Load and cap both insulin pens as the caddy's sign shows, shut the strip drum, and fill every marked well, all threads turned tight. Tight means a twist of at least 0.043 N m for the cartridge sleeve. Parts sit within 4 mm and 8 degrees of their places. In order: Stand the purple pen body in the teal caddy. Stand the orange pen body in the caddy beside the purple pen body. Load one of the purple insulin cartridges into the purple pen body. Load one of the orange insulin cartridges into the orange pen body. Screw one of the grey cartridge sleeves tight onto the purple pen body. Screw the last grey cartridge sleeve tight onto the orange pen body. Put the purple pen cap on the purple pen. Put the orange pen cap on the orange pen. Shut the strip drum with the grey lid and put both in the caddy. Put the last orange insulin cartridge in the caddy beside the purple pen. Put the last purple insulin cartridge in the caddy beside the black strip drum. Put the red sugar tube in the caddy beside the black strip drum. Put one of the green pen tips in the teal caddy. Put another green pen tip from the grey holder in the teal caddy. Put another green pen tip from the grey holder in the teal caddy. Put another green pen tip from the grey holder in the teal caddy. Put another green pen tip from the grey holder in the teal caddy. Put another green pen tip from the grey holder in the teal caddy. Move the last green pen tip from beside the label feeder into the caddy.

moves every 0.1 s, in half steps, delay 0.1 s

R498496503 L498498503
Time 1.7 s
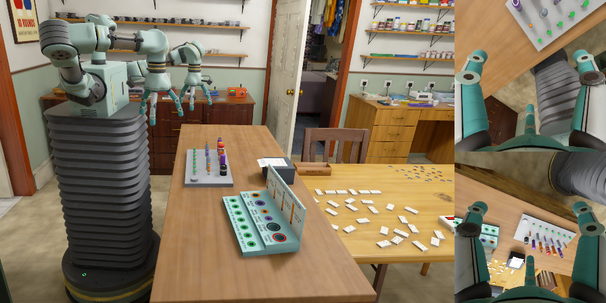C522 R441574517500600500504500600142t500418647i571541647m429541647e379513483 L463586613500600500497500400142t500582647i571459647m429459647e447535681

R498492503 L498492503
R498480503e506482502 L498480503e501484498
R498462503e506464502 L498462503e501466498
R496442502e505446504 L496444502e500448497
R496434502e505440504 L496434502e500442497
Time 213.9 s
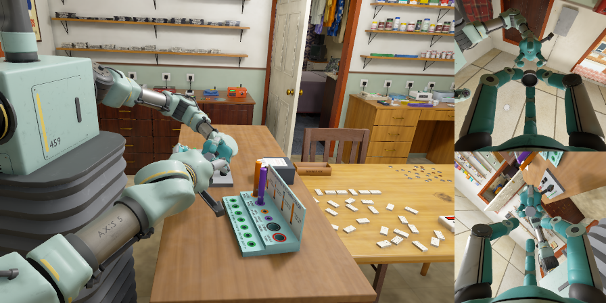C522 R487572409515526595405530507042t500470647i525515647m475515647e433565299 L491578435485474405571565471026t500520646i518489646m481490646e456573543

R499504533
R503508541
R504510549 Li491505496m510505496
R507510552
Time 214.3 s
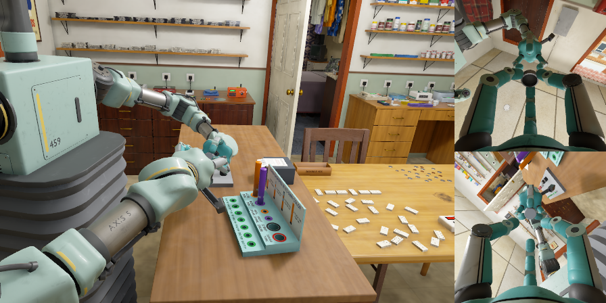C522 R488573415515526595405530507042t500470647i525515647m475515647e438566303 L491578435485474405571565471026t500520646i518489646m481490646e456573543

R505512552
R504510549
R502510545
R502508540
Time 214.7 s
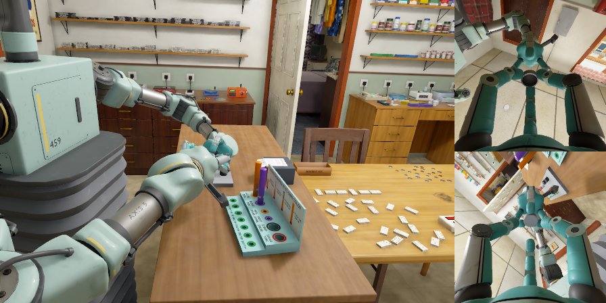C522 R489575423515526595405530507042t500470647i525515647m475515647e442566307 L491578435485474405571565471026t500520646i518489646m481490646e456573543

R501506534
R502504527
R500504523
R499502517
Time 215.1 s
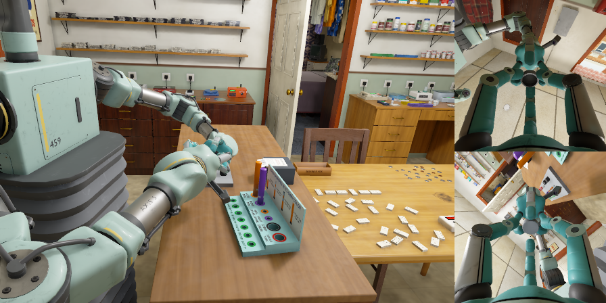C522 R490577430515526595405530507042t500470647i525515647m475515647e447566312 L491578435485474405571565471026t500520646i518489646m481490646e456573543

R498502512
R499500507
hold
Li492506497m511504496
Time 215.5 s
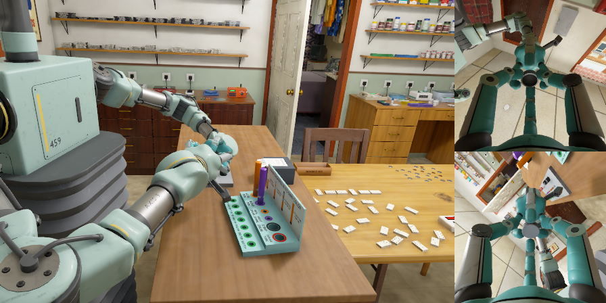C522 R490577431515526595405530507042t500470647i525515647m475515647e448566313 L491578435485474405571565471026t500520646i518489646m481490646e456573543

hold
hold
Li490505496m509505496
hold
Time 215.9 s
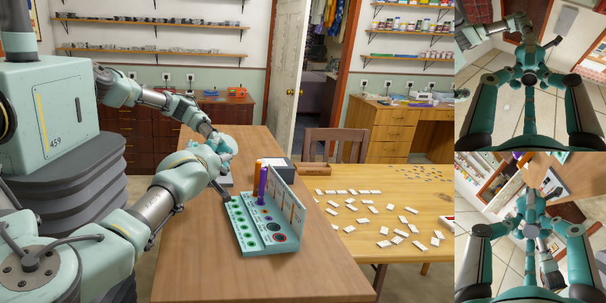C522 R490577431515526595405530507042t500470647i525515647m475515647e448566313 L491578435485474405571565471026t500520646i520490646m482489646e456573543

R494496498
hold
hold
hold
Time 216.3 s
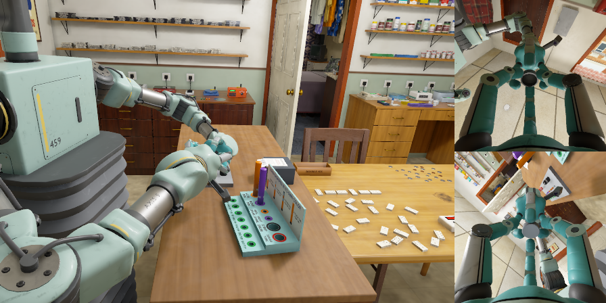C522 R490577431515526595405530507042t500470647i525515647m475515647e448566313 L491578435485474405571565471026t500520646i520490646m482489646e456573543

R498498503
R498500506t500504500i496498500m504498500
Rt500505500i496497500m504497500 Li489504495m509506496
Rt500505500i496497500m504497500
Rt500505500i496497500m504497500
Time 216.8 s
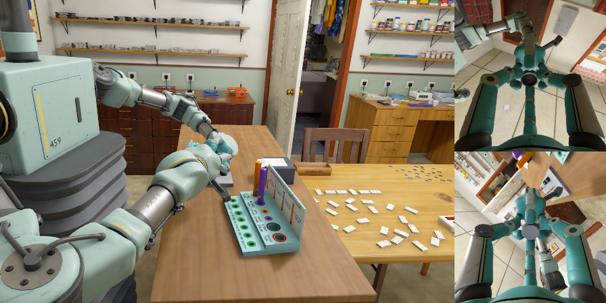C522 R490578432515526595405530507034t500475647i522512647m478512647e449566314 L491578435485474405571565471026t500520646i519489646m482490646e456573543

Rt500505500i496498500m504498500
Rt500503499i496498499m504498499
Rt500506497i492495496m508495496
Rt500509496i488493494m512493494
Ri488493494
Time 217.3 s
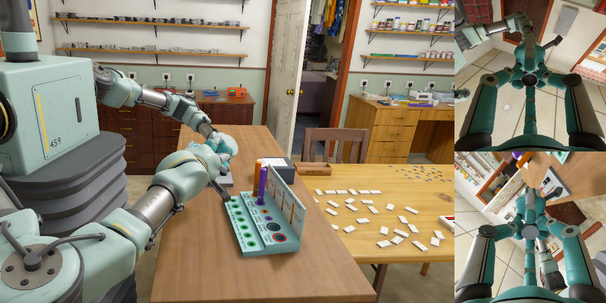C522 R490578432515526595405530507026t500479646i519511646m481510646e449566314 L491578435485474405571565471026t500520646i518489646m481490646e456573543

hold
hold
Li491506496
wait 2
Lt500496499i495503499m505502498
Lt500499500i500499500m500500501
Lt500501500i501499500m499499500
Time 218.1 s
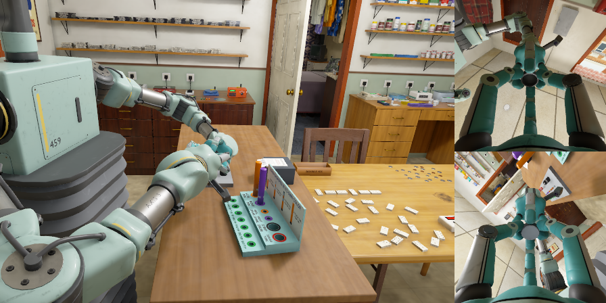C522 R490578432515526595405530507026t500479646i518510646m482510646e449566314 L491578435485474405571565471027t500520646i519489646m481490647e456573543

Lt500503500i502499500m498499500
Lt500504499i503498499m497498499
Lt500506500i505497500m494497500
Lt500506500i504498500m495497500
Lt500504501m497498500
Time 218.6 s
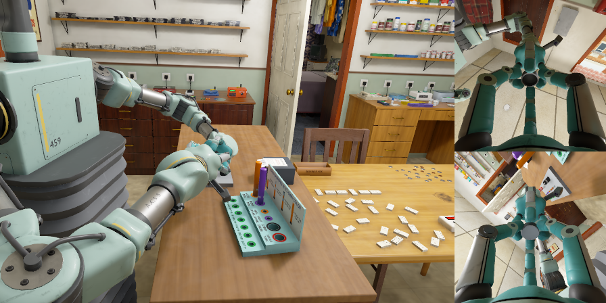C522 R490578432515526595405530507026t500479646i518510646m482510646e449566314 L491578435485474405571565471037t500526646i523486646m476487647e456573543

hold
hold
Li501499500
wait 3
L498500506
L500502516
L502506532
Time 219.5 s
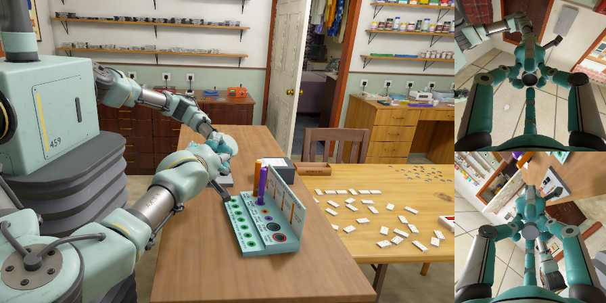C522 R490578432515526595405530507026t500479646i518510646m482510646e449566314 L491579436485474405571565471043t500529647i525485646m474486647e456573544

Ri490492495 L502508545506500499500
L502510558511500499500
L503510567517500498500
L504508569524500496500
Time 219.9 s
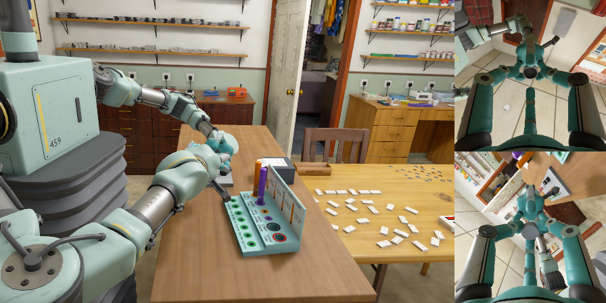C522 R490578432515526595405530507026t500479646i519510646m482510646e449566314 L492581444485478404571566474043t500529647i525485646m474486647e453569548

L502506568531500494500
R496500499497500500500 L498500560538502494500
R494504501493500499500 L495500555542502492500
R492512504486500502500 L493496551543502494500
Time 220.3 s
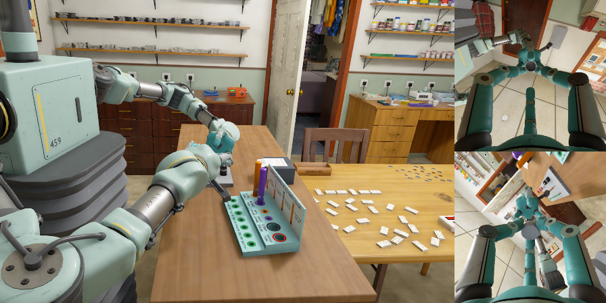C522 R490578432515527595405529507026t500479646i519510646m482510646e449565314 L493583455484496401573567486043t500529647i525485646m474486647e448560554

R491520508479500501500 L494496549545500492500
R488528511471500505500 L493496551545500492500
R487534513465500505500i489494495 L491496549545500492500
R487540513459500506500 L491496549545500492500
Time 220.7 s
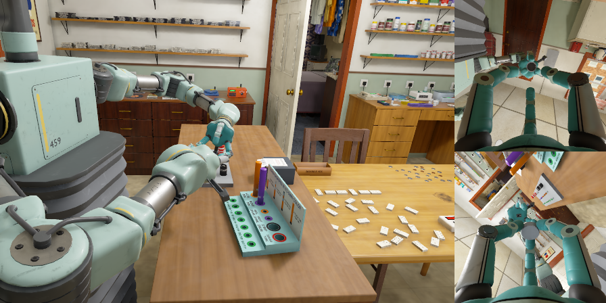C522 R489582434515539591404529503026t500479646i519510646m482510646e453557316 L492583464484523404576565503043t500529647i525485646m474486647e443551559

R487544513457500506500 L491496549545500492500
R487544513457500506500 L491496549545500492500
R487544510457500506500 L490498548543500494500
R488546511457500506500 L491500547543500494500
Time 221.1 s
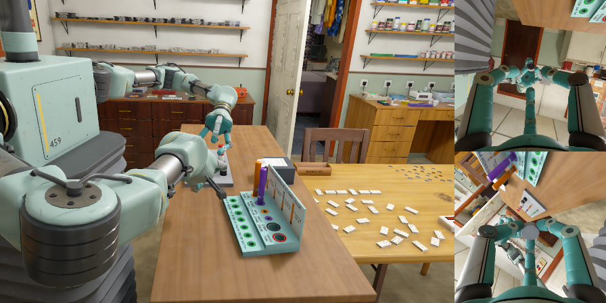C522 R487591436513561578403525497026t500479646i519510646m482510646e460548324 L491584474486548413578559520043t500529647i525485646m474486647e438545561

R488546511455500508500e542442572 L490504545543500494500
R488548511455500508500 L490506545546502493500
R490546510455500505500 L490508545546502493500
R491548508455500505500 L490510545545502492500
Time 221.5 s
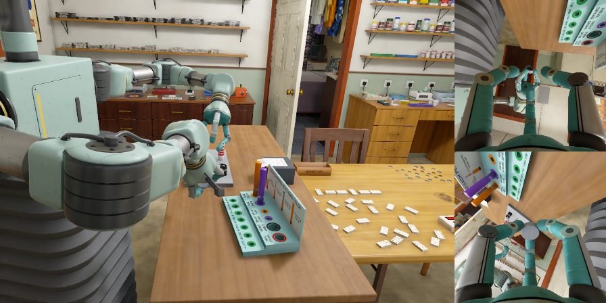C522 R486600437509580560402518491026t500479646i519510646m482510646e467539336 L490586483488569429581549534043t500529647i525485646m474486647e437542562

R491546508457500506500 L491512544545500492500
R491546508457500506500 L491512544545500492500
R491548508457500506500 L489514543545500492500
R493548509457500506500 L490516541545500492500
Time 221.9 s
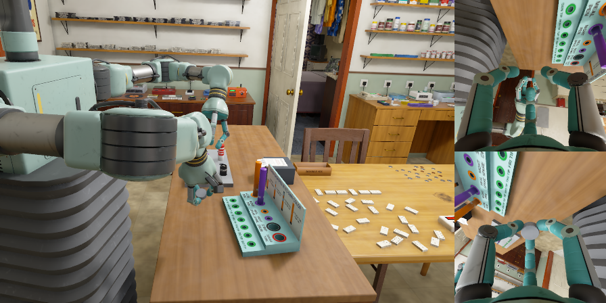C522 R485609438506593537402512487026t500479646i519510646m482510646e472533352 L489589491492586450582534545043t500529647i525485646m474486647e436541562

R494550508457500506500 L489518543543500494500
R494552508459500506500 L490516541543500494500
R492558507465500505500 L490516541545500492500
R493566505472500503500t500509496m509493495 L490516538543500494500
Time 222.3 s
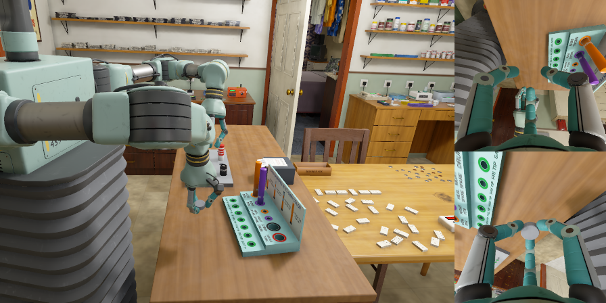C522 R484618439502599513401504485026t500479646i519510646m482510646e474532369 L487592500495596473584518552043t500529647i525485646m474486647e438540562

R493574502479500501500 L491514534538500494500
R494576501486500502500 L492510527531500496500e515490491
R496572499 L492508519524500496500
R497562500 L496502512515500497500
